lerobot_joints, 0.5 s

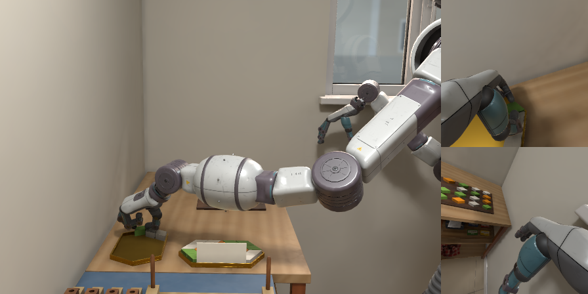R joints 15 26 6 133 25 -98 13, 528 -315 1004, 0 -1 -100, 100 0 0, 119, tips 21 -14 152, 30 130 154, 6 130 155. L joints 37 45 -13 64 49 -46 29, 783 623 843, 21 -31 -93, -84 -54 0, 12, tips 24 -35 133, 26 -79 136, 9 -56 79. Torso joints 553. Base. Camera -196 1636 1384, 55 -81 -20, -83 -56 1
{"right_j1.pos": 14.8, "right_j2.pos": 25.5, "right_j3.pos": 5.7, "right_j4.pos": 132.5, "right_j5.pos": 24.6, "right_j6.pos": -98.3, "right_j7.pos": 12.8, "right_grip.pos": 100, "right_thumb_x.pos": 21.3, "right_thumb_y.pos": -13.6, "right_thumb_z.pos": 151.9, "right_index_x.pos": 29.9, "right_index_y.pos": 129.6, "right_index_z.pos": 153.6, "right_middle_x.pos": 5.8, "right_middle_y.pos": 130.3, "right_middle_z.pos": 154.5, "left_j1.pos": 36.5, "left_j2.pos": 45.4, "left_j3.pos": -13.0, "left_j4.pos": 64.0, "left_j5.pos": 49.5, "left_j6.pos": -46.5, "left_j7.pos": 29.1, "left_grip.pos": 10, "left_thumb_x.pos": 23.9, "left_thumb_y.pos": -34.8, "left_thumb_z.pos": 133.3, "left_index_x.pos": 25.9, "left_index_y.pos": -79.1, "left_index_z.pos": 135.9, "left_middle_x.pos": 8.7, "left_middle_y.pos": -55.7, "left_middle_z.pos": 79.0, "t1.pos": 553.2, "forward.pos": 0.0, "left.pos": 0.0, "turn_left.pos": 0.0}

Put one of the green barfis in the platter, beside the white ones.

{"right_j1.pos": 14.7, "right_j2.pos": 25.5, "right_j3.pos": 5.8, "right_j4.pos": 132.6, "right_j5.pos": 24.6, "right_j6.pos": -98.3, "right_j7.pos": 12.8, "right_grip.pos": 100, "right_thumb_x.pos": 21.2, "right_thumb_y.pos": -13.5, "right_thumb_z.pos": 151.9, "right_index_x.pos": 30.0, "right_index_y.pos": 129.5, "right_index_z.pos": 153.6, "right_middle_x.pos": 5.7, "right_middle_y.pos": 130.2, "right_middle_z.pos": 154.5, "left_j1.pos": 36.5, "left_j2.pos": 45.8, "left_j3.pos": -12.8, "left_j4.pos": 65.2, "left_j5.pos": 49.2, "left_j6.pos": -47.5, "left_j7.pos": 29.9, "left_grip.pos": 13, "left_thumb_x.pos": 23.8, "left_thumb_y.pos": -32.4, "left_thumb_z.pos": 133.3, "left_index_x.pos": 25.4, "left_index_y.pos": -81.6, "left_index_z.pos": 135.9, "left_middle_x.pos": 8.8, "left_middle_y.pos": -54.9, "left_middle_z.pos": 79.6, "t1.pos": 553.2, "forward.pos": 0.0, "left.pos": 0.0, "turn_left.pos": 0.0}
